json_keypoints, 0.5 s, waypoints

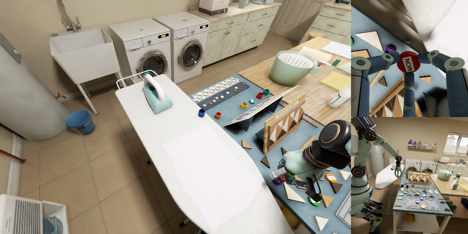R 386 34 153, 0 -1 -100, 22 97 -1, 33, tips 0 -26 145, 20 11 145, -22 12 145. Base. Camera 38 256 665, 51 38 -77, 60 -80 0
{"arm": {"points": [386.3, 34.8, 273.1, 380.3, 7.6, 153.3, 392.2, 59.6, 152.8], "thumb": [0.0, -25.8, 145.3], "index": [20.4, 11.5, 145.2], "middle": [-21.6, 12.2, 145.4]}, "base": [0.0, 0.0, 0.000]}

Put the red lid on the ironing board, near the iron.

{"arm": {"points": [348.6, 212.0, 280.9, 347.3, 192.0, 161.0, 349.6, 230.8, 160.8], "thumb": [0.0, -15.7, 141.8], "index": [7.6, 4.1, 139.6], "middle": [-9.1, 5.3, 139.9]}}
